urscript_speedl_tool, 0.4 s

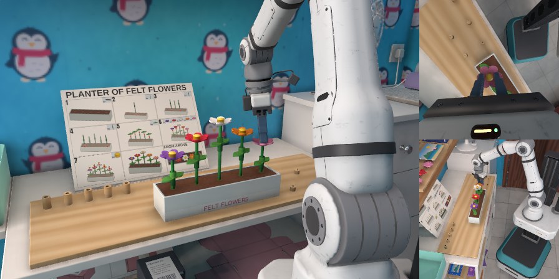R 146 278 883, 14 99 -1, -7 0 -100, 23. Base. Camera 454, 0 31 95, 100 -1 0

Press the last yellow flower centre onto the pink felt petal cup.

speedl(in_tool([0.082, -0.049, -0.114, 0.00, -0.10, 0.00]), a=5)
rq_move(121)
set_base([0.000, 0.000, 0.000])
